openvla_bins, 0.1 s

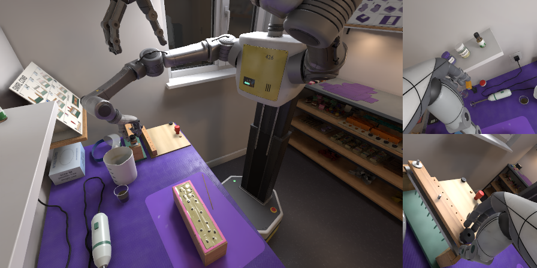R -339 12 923, 2 82 57, 58 -47 67, 34, tips 15 26 134, 26 76 135, 7 76 135, -11 44 71. L -149 -218 450, 1 82 58, 74 -39 54, 104, tips 9 10 133, 25 -112 135, 6 -113 135, -11 -113 131. Base. Camera 687, -1 -82 -58

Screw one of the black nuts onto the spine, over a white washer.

128 128 129 128 92 103 83 128 128 128 128 128 128 128 128 128 128 128 128 128 128 128 128 128 128 255 128 128 128 128 128 128 128 128 128 128 128 128 128 128 128
